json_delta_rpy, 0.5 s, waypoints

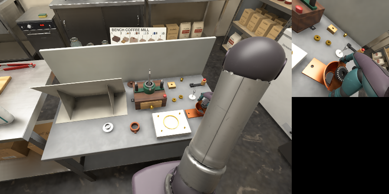R 441 -270 823, 0 0 -100, 100 0 0, 93, tips 15 -7 124, 24 100 126, 6 102 125, -10 40 66, -22 39 59. Base. Head -9 50. Camera 18 140 1483, 63 -10 -77, -15 -99 0

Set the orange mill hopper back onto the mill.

{"arm": {"position": {"x": -0.3, "y": -0.1, "z": -0.4}, "rotation": {"roll": 0.0, "pitch": 0.1, "yaw": 0.0}, "grip": 0.78, "thumb": {"thumb_x": 0.5, "thumb_y": 25.7, "thumb_z": 3.4}, "index": {"index_x": -0.6, "index_y": -9.1, "index_z": 2.3}, "middle": {"middle_x": 0.0, "middle_y": -15.2, "middle_z": -0.1}, "ring": {"ring_x": 0.0, "ring_y": 0.0, "ring_z": -3.0}, "little": {"little_x": 1.0, "little_y": 0.0, "little_z": -2.0}}, "base": {"forward": -0.2, "left": 0.1, "turn_left": 0.0}, "head": {"pan": 0.2, "tilt": 0.0}}
